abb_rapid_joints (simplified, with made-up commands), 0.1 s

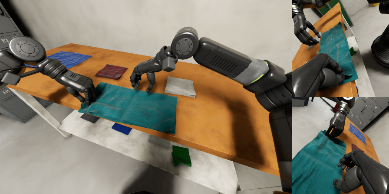R joints 115 41 -81 101 101 -63 2, 534 -64 950, 4 7 -100, 50 86 9, 36, tips 15 21 124, 21 72 125, 4 72 125, -12 73 122, -28 74 109. L joints 103 44 -71 85 119 -88 -56, 530 168 896, 0 0 -100, 18 98 0, 0, tips 15 -43 124, 22 -52 126, 3 -47 126, -12 -47 121, -27 -49 110. Torso joints 136. Head -10 30. Camera 205 -15 1213, 71 -15 -69, -16 -99 4
T_ROB_R: MoveAbsJ [115.3,41.3,-80.6,101.2,100.6,-62.9,2.2], v10, fine, tool0;
T_ROB_R: g_MoveTo 36.3;
T_ROB_R: Set_thumb [14.9,20.9,124.0];
T_ROB_R: Set_index [21.2,72.5,124.9];
T_ROB_R: Set_middle [4.1,72.0,125.1];
T_ROB_R: Set_ring [-12.4,72.8,121.8];
T_ROB_R: Set_little [-27.9,74.3,109.4];
T_ROB_L: MoveAbsJ [102.7,44.1,-71.3,84.6,118.8,-87.5,-56.0], v10, fine, tool0;
T_ROB_L: g_MoveTo 0.0;
T_ROB_L: Set_thumb [15.2,-42.8,124.2];
T_ROB_L: Set_index [21.7,-52.1,126.2];
T_ROB_L: Set_middle [3.0,-47.0,125.7];
T_ROB_L: Set_ring [-12.3,-46.6,121.3];
T_ROB_L: Set_little [-27.2,-49.3,109.6];
Set_torso [136.4];
Set_head [-9.8,29.7];

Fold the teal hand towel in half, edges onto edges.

T_ROB_R: MoveAbsJ [115.3,41.3,-80.6,101.1,100.6,-62.9,2.2], v10, fine, tool0;
T_ROB_R: g_MoveTo 36.4;
T_ROB_R: Set_thumb [14.8,20.9,124.5];
T_ROB_R: Set_index [21.2,72.3,124.9];
T_ROB_R: Set_middle [4.1,72.2,125.2];
T_ROB_R: Set_ring [-12.4,73.3,121.8];
T_ROB_R: Set_little [-27.9,74.5,109.4];
T_ROB_L: MoveAbsJ [102.2,46.3,-71.0,87.6,118.8,-86.7,-53.8], v150, fine, tool0;
T_ROB_L: Set_thumb [19.3,-74.2,107.1];
T_ROB_L: Set_index [18.8,-29.8,115.5];
T_ROB_L: Set_middle [5.1,-37.4,120.2];
T_ROB_L: Set_ring [-12.4,-46.7,121.4];
T_ROB_L: Set_little [-27.3,-49.2,109.6];
Set_head [-9.9,29.8];
